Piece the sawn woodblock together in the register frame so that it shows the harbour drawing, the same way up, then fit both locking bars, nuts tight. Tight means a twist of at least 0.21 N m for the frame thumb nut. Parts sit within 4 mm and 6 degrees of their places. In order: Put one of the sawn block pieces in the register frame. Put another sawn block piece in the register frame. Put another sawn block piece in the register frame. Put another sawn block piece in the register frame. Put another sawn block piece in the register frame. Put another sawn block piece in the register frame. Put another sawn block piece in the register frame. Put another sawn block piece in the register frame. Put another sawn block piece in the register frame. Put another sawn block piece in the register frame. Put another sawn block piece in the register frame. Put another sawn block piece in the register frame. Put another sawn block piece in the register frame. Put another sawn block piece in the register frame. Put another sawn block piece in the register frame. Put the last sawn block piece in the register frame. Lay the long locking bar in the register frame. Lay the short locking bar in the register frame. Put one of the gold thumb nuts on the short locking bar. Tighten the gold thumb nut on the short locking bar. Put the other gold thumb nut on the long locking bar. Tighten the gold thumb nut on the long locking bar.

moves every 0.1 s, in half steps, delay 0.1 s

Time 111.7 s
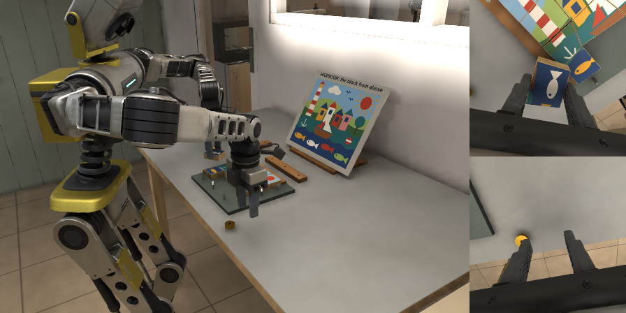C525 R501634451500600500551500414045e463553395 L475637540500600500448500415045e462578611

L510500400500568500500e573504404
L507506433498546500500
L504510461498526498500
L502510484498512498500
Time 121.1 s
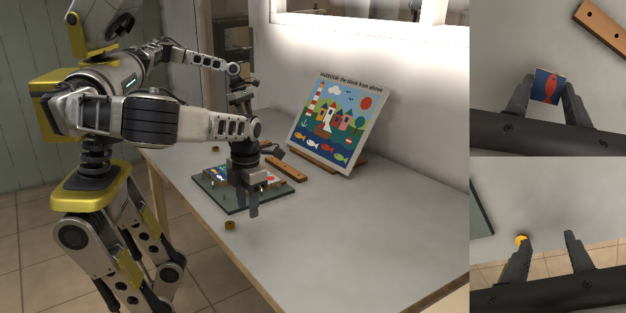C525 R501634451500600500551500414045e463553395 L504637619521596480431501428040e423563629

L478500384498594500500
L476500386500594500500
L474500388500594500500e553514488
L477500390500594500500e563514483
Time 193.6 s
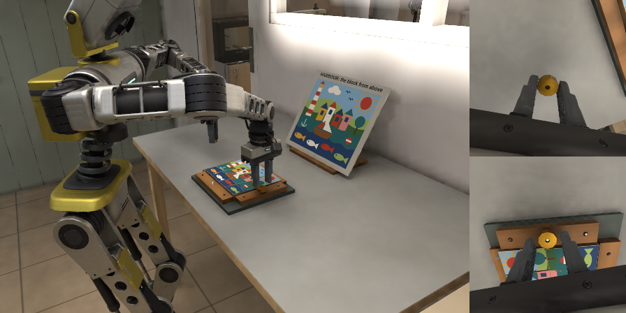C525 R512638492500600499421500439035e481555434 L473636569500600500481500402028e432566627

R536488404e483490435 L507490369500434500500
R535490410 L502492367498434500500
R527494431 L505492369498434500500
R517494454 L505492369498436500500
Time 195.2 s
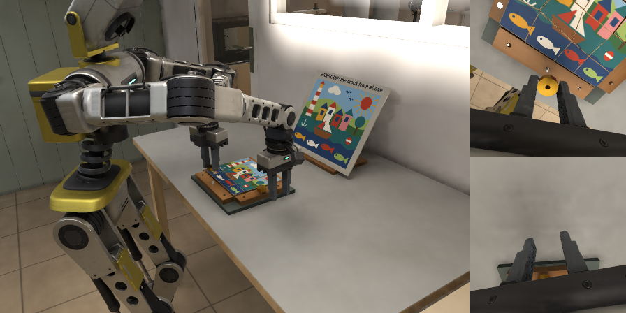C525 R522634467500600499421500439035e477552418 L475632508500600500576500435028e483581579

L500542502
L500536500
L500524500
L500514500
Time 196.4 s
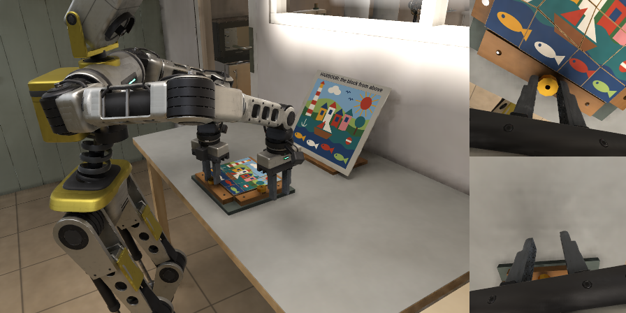C525 R522634468500600499421500439035e477552418 L475643508500600500574500433027e480587580

L500502498500614500500
L500502498500614500500
L500502498500614500500
L500502498500614500500e510474495
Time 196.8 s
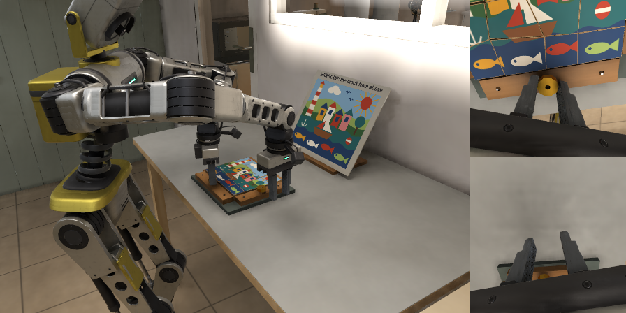C525 R522634468500600499421500439035e477552418 L475643508500600500501500400027e482582579

L500502498500614500500
L500502498500614500500
L500502498500614500500
L500502498500614500500e507474493
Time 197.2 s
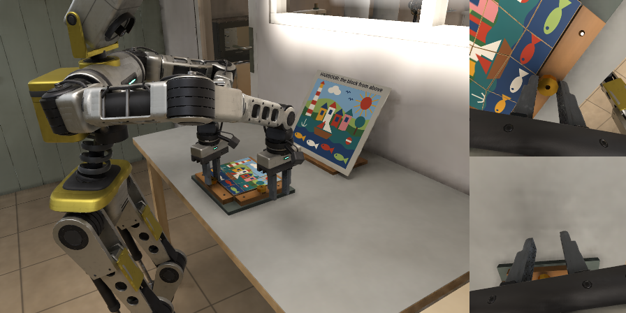C525 R522634468500600499421500439035e477552418 L475643508500600500426500432027e484577579

L500502498500614500500
L500502498500614500500
L500502498500614500500
L500502498500614500500e505480491
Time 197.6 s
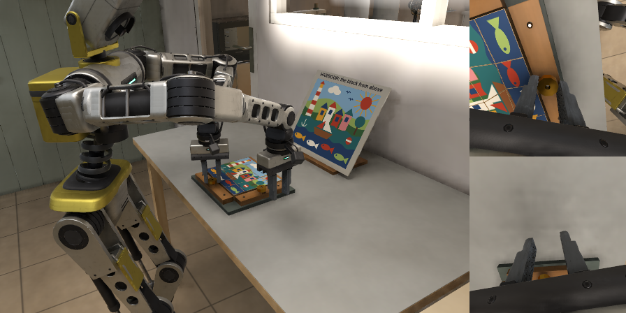C525 R522634468500600499421500439035e477552418 L475643508500600500400500510027e485572578

L500502498500614500500
L500502498500614500500
L500502498500614500500e505478489
L500502498500614500500
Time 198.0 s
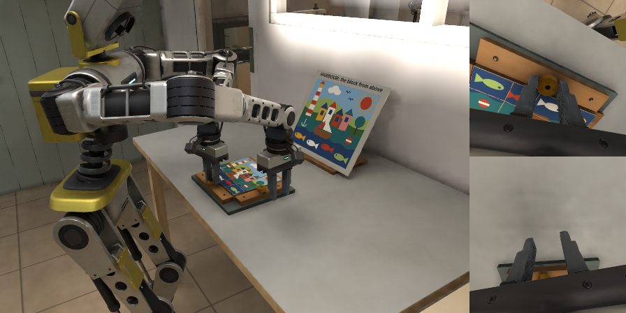C525 R522634468500600499421500439035e477552418 L475643508500600500441500581027e486568576

L500502498500614500500
L500502498500614500500
L500502498500614500500e505478489
L500502498500614500500
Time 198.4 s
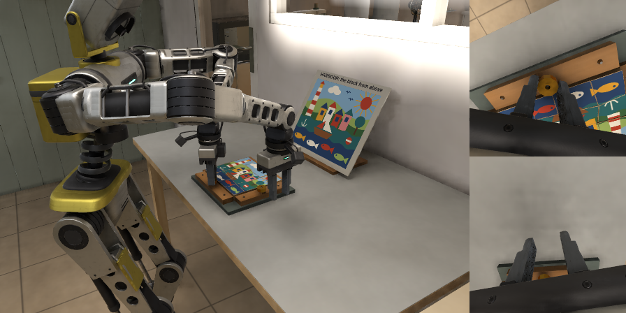C525 R522634468500600499421500439035e477552418 L475643508500600500521500598027e487564575

L500502498500614500500
L500502498500614500500
L500502498500614500500e503482488
L500502498500606500500
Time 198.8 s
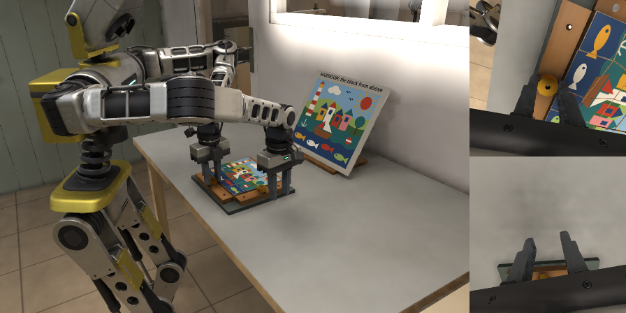C525 R522634468500600499421500439035e477552418 L475643508500600500587500550027e487560573

L500502498500566500500
L500502498500524500500
hold
hold
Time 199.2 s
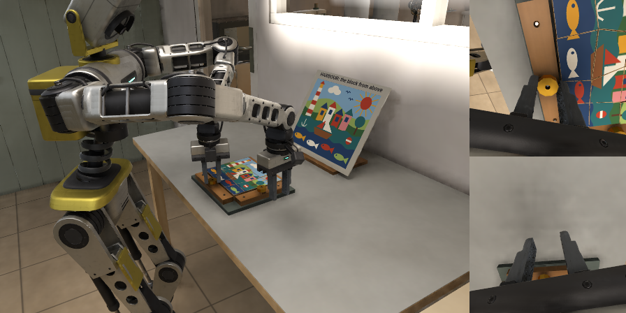C525 R522634468500600499421500439035e477552418 L475643508500600500599500512027e487558572

L500500500500500500500
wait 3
L500500500500500500510
L500500500500500500508
hold
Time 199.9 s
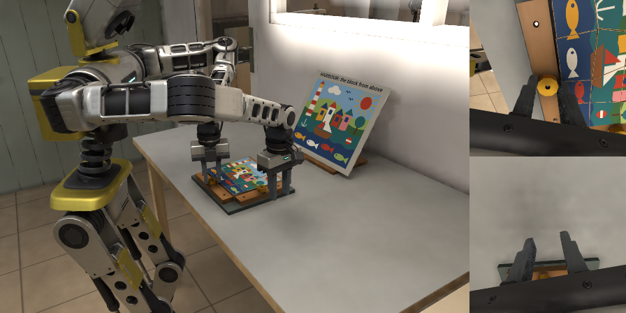C525 R522634467500600499421500439035e477552418 L475643508500600500599500511037e487558572

hold
L500500500500496500500
L500502500500460500500
L500502498500416500500
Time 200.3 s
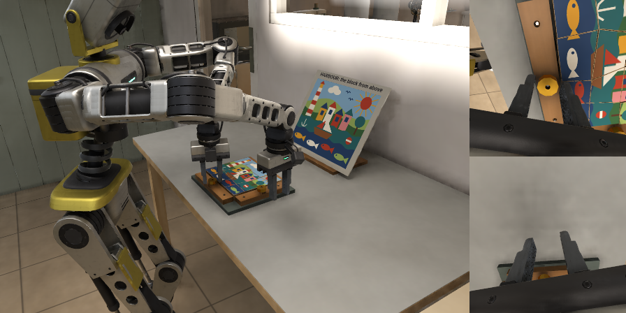C525 R522634467500600500421500439035e477552418 L475643508500600500599500516035e487558572

L500502498500392500500
L500500500500386498500
L500500500500386498500e499512506
L498500500500386500500
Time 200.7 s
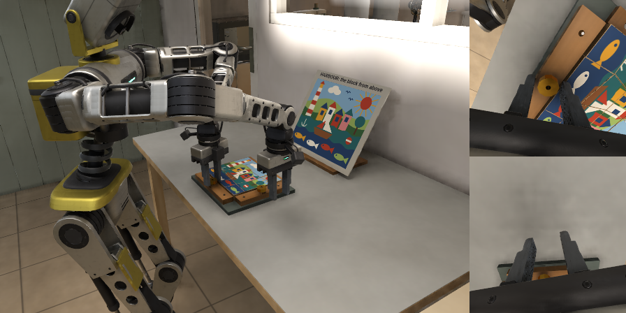C525 R522634467500600500421500439035e477552418 L475644508500600500558500581035e487562574

L500500500500386500500
L500500500500384500500
L500500500500384500500
L500500500500386500500
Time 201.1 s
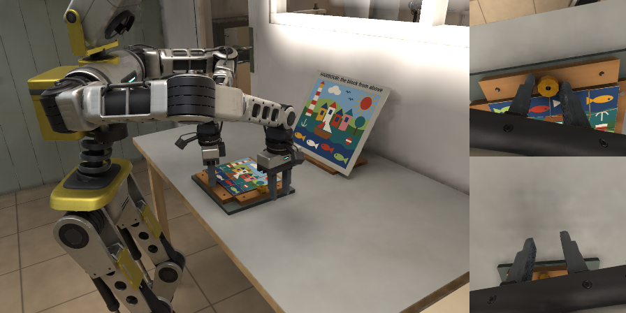C525 R522634467500600500421500439035e477552418 L475643508500600500477500597035e486566575

L500500500500386500500e497516506
L500498500500386500500
L500498500500386500500
L500500500500386500500
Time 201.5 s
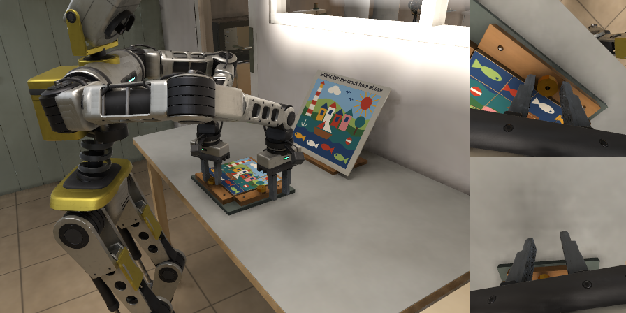C525 R522634467500600500421500439035e477551418 L475643508500600500412500548035e486570577

L500502500500384500500e496516504
L500500500500384500500
L500498500500386500500
L500500500500386500500
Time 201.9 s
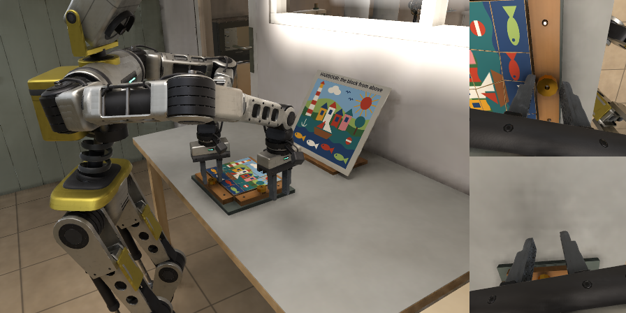C525 R522634467500600500421500439035e477552418 L475643508500600500406500465035e484574578

L500500500500386500500
L500500500500386500500
L500500500500386500500e492522503
L500500500500384500500
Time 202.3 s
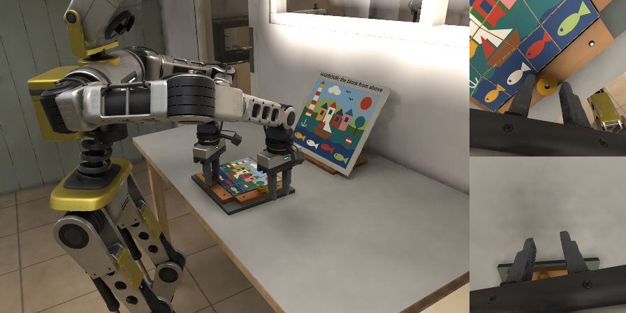C525 R522634467500600500421500439035e477552418 L475643508500600500464500407035e483580579

L500500500500384500500
L500500500500388500500e492522503
L500500500500424500500
L500500500500470500480
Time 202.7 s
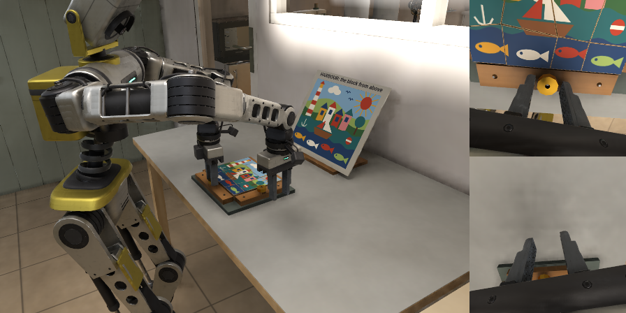C525 R522634467500600499421500439035e477552418 L475643508500600500543500410035e481585580

hold
hold
hold
L500500498500502498500
L500500498500538498500
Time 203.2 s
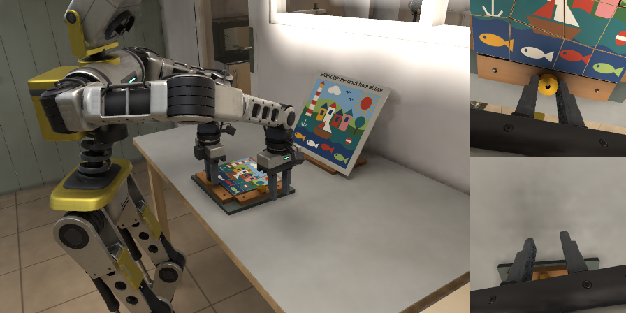C525 R522634468500600499421500439035e477552418 L475643508500600500549500413025e481585580

L500500498500586500500
L500500498500612500500
L500500498500618500500e510472499
L500500498500618500500
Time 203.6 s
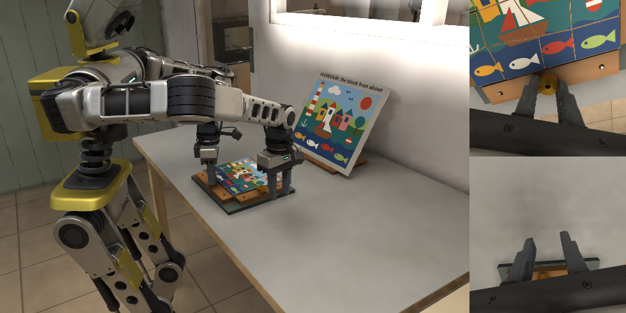C525 R522634468500600499421500439035e477552418 L475643508500600500489500401025e482583579

L500500498500620500500
L500500498500620500500e510472495
L500500498500618500500
L500500498500618500500
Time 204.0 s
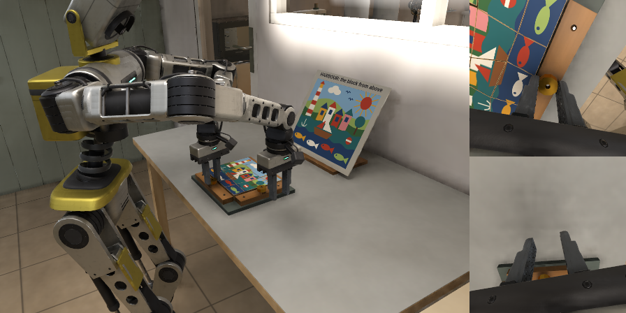C525 R522634468500600499421500439035e477552418 L475643508500600500417500444025e484577579

L500500498500620500500
L500500496500620500500e507474493
L498500496500618500500
L498500496500618500500
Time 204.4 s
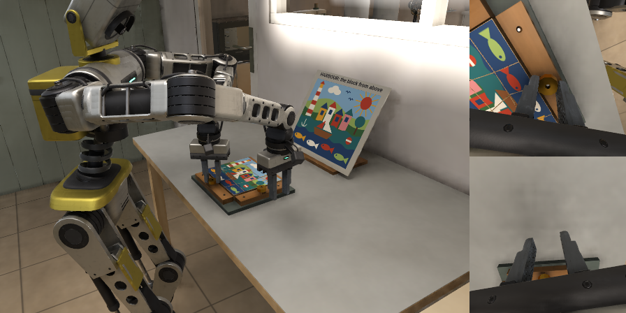C525 R522634468500600499421500439035e477552418 L475643508500600500404500528025e485572578

L498500498500620500500
L498500498500620500500e505476489
L498500498500618500500
L498500498500618500500
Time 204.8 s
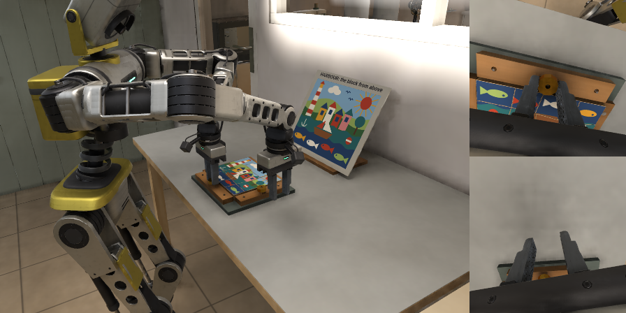C525 R522634468500600500421500439035e477551418 L475643508500600500460500591025e486567576

L498500498500620500500
L498500498500620500500
L498500498500618500500e505474487
L498500498500618500500
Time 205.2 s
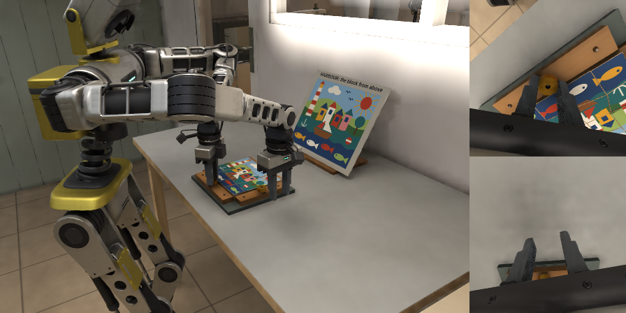C525 R522634468500600499421500439035e477551418 L475643508500600500544500590025e487563575

L498500498500618500500
L498500498500618500500
L498500498500614500500
L498500500500578500500
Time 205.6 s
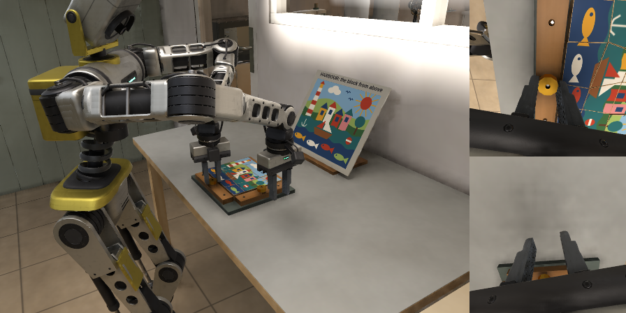C525 R522634468500600499421500439035e477551418 L475643508500600500597500524025e487559573

L498500500500534500500
hold
hold
L498500500500500500510
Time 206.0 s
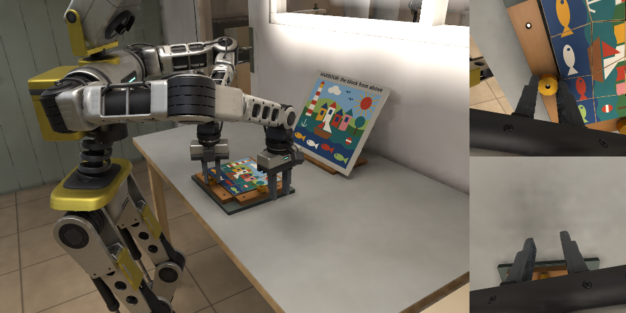C525 R522634467500600499421500439035e477551418 L475643508500600500600500499025e487558572

hold
hold
hold
L502500500500496500500
L500500500500460500500
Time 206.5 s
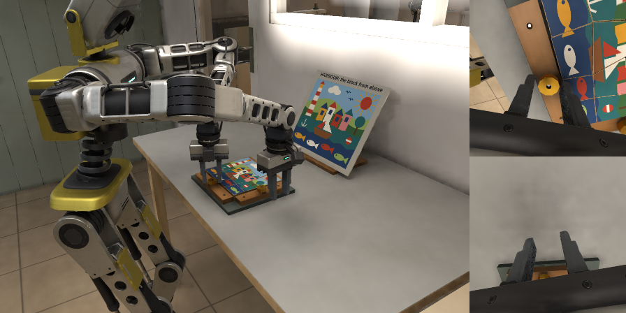C525 R522634467500600500421500439035e477552418 L474643508500600500600500499035e487558572

L500500500500416500500e500510504
L500500500500392500500
L502500500500388500500
L500502500500386500500e499514508
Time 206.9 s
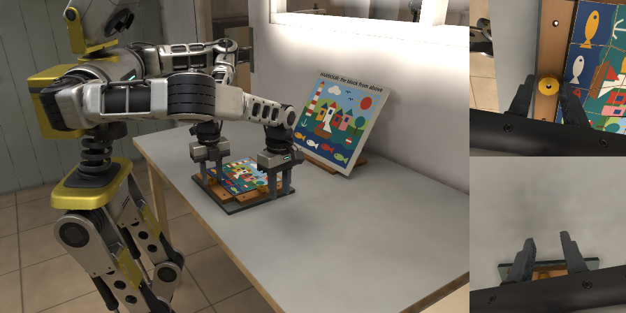C525 R522633468500600500421500439035e477551418 L475643508500600500588500548035e487560573

L500500500500386500500
L500498500500386500500
L500498500500386500500
L500500500500386500500
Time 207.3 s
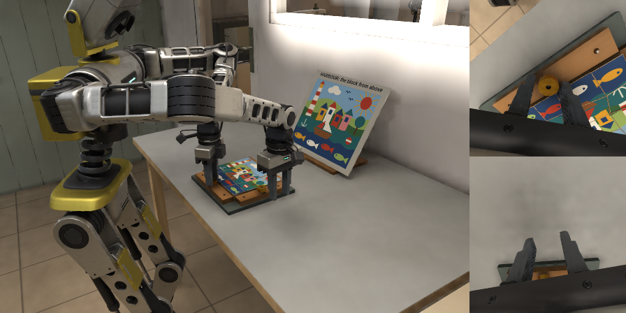C525 R522634467500600499421500439035e477551418 L475643508500600500523500597035e487564575

L500502500500386500500e496518504
L500500500500386500500
L500500500500386500500
L500502500500386500500e496522504
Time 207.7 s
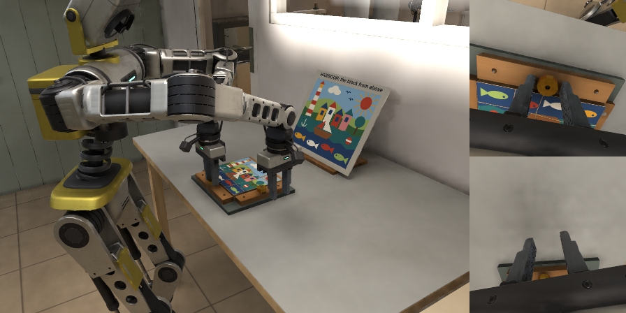C525 R522634467500600500421500439035e477551418 L475643508500600500442500581035e486568576

L500500500500386500500
L500498500500386500500
L500500500500386500500e496516502
L500502500500386500500
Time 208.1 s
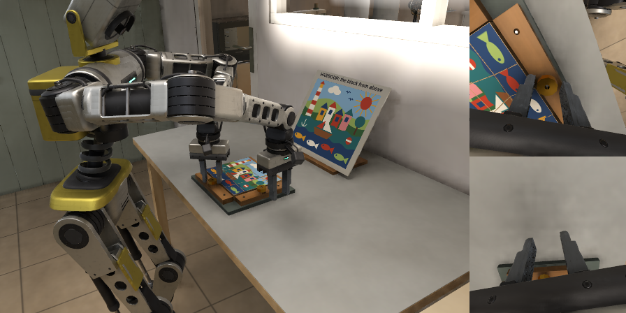C525 R522634467500600499421500439035e477552418 L475643508500600500401500510035e485573578

L500500498500386500500
L500500500500386500500
L500500500500386500500
L500500500498386500500e492520505
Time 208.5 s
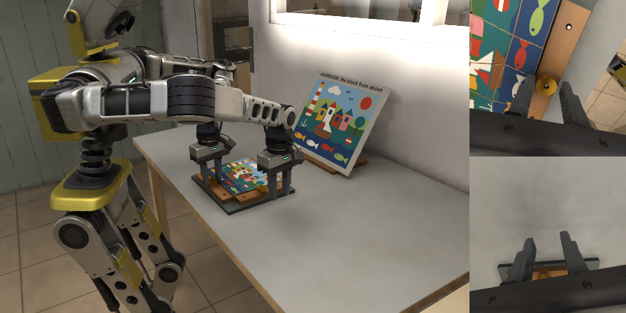C525 R522634467500600500421500439035e477552418 L475643508500600500426501432035e484577578

L500500500498386500500
L500500500500386500500
L500500500500386500500
L500500500500386500500e490524503
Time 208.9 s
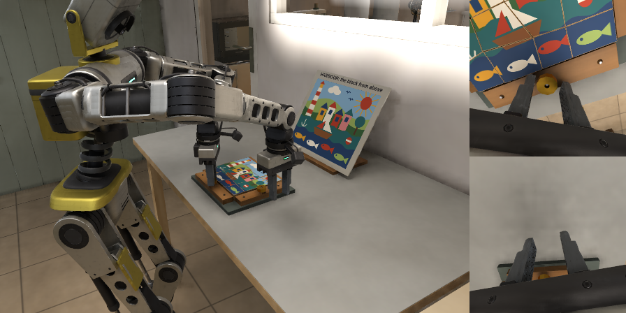C525 R522634467500600500421500439035e477552418 L475643508500600500502500400035e482583579

L500500500500390500500
L500500500500424500500
L498502500500468500480
hold
